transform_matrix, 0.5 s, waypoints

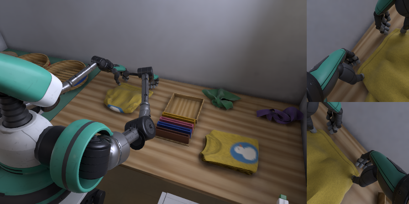R 724 -115 867, 5 0 -100, 98 20 5, 34, tips 15 22 124, 21 71 125, 4 72 125, -12 72 122, -28 74 109. L 745 58 872, 9 -2 -100, -90 42 -9, 34, tips 15 -22 125, 21 -71 125, 4 -71 125, -12 -72 122, -28 -74 109. Base. Camera -257 -536 1680, 71 29 -65, 35 -94 -3
right matrix: -0.203 0.978 0.051 0.724 0.979 0.204 -0.005 -0.115 -0.015 0.049 -0.999 0.867; gripper: 0.034; thumb: 0.015 0.022 0.124; index: 0.021 0.071 0.125; middle: 0.004 0.072 0.125; ring: -0.012 0.072 0.122; little: -0.028 0.074 0.109
left matrix: -0.416 -0.905 0.093 0.745 -0.909 0.416 -0.019 0.058 -0.021 -0.092 -0.996 0.872; gripper: 0.034; thumb: 0.015 -0.022 0.125; index: 0.021 -0.071 0.125; middle: 0.004 -0.071 0.125; ring: -0.012 -0.072 0.122; little: -0.028 -0.074 0.109
base: 0.000 0.000 0.000

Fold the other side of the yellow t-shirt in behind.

right matrix: -0.203 0.978 0.050 0.724 0.979 0.204 -0.005 -0.115 -0.015 0.048 -0.999 0.858; middle: 0.004 0.071 0.126
left matrix: -0.416 -0.904 0.093 0.746 -0.909 0.416 -0.020 0.058 -0.021 -0.093 -0.995 0.864; index: 0.021 -0.070 0.125
